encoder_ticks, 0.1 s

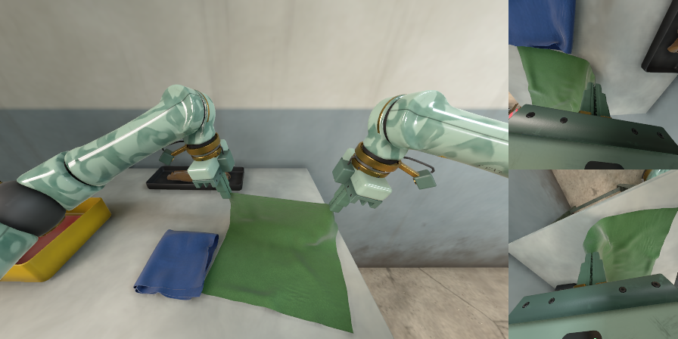R joints 116 51 -82 114 131 -107 18, 514 -187 969, 18 17 -97, -97 17 -15, 1. L joints 102 25 -65 95 130 -124 11, 559 71 969, 11 -22 -97, 98 -16 15, 2. Torso joints 188. Base. Head 0 32. Camera 227 0 1242, 85 0 -52, 0 -100 0
3368,2627,1113,3350,3541,834,2247,1,3205,2335,1314,3125,3527,638,2171,2,188,0,0,2048,2048,2407

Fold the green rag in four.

3377,2629,1111,3362,3553,829,2262,0,3212,2341,1309,3137,3540,636,2181,4,188,0,0,2048,2046,2407
